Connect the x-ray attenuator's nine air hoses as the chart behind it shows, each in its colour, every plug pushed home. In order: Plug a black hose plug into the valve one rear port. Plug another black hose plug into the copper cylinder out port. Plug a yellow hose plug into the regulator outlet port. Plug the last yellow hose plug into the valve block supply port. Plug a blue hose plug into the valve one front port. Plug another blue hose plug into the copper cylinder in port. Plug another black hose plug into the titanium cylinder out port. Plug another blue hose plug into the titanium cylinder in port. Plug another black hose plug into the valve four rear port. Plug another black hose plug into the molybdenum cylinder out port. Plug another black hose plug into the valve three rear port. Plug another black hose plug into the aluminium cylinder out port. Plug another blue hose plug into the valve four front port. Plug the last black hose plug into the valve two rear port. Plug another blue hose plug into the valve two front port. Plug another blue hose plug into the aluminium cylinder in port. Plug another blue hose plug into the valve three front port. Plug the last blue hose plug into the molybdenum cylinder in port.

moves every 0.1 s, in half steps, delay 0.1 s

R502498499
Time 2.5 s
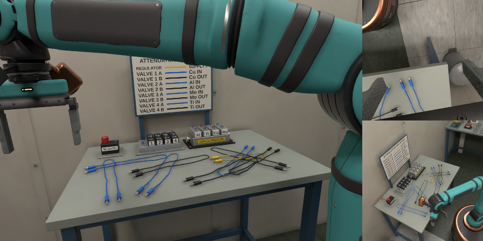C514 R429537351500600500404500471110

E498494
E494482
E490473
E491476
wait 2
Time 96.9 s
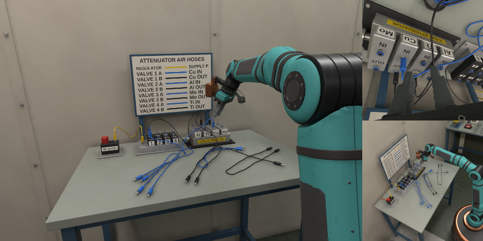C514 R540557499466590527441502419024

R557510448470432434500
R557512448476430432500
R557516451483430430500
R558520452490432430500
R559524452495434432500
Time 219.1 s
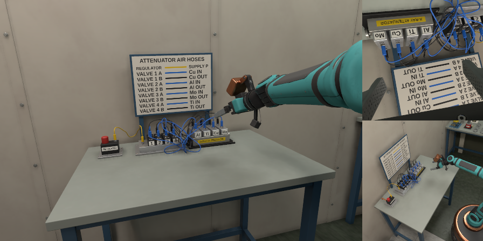C514 R544548463455546577414500450110

hold
hold
hold
hold
hold
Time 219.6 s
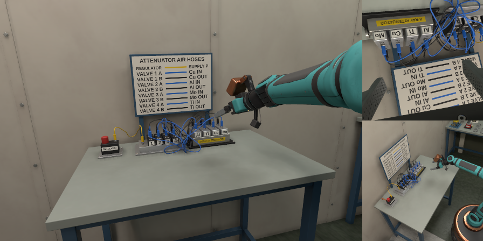C514 R544548463455546577414500450110

done
